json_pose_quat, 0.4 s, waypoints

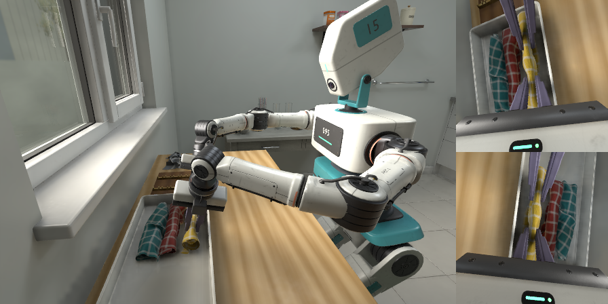R 622 110 45, 20 37 -91, 97 2 22, 17. L 621 211 45, 21 -37 -90, -97 -1 -22, 17. Base. Camera 561 803 485, -7 -94 -34, -100 8 -1
{"right": {"position": [0.622, 0.110, 0.045], "rotation": [0.055, -0.669, -0.711, -0.209], "gripper": 0.017}, "left": {"position": [0.621, 0.211, 0.045], "rotation": [0.053, 0.680, -0.700, 0.212], "gripper": 0.017}, "base": [0.000, 0.000, 0.000]}

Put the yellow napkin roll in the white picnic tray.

{"right": {"position": [0.628, 0.110, 0.032], "rotation": [0.055, -0.669, -0.711, -0.210], "gripper": 0.013}, "left": {"position": [0.626, 0.209, 0.032], "rotation": [0.054, 0.679, -0.700, 0.213], "gripper": 0.014}}
